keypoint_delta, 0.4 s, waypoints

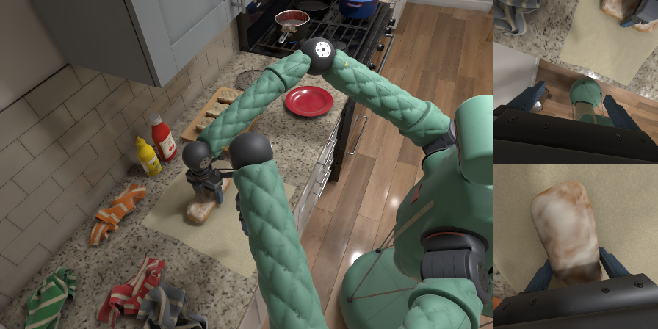R -205 901 625, 0 100 0, 88 1 -47, 80. L -31 671 414, 0 100 0, 34 0 94, 110. Base. Camera 1366, -6 76 64, 100 8 0

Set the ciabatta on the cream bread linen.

R499503499505500499497500503 L500500500 B500500500
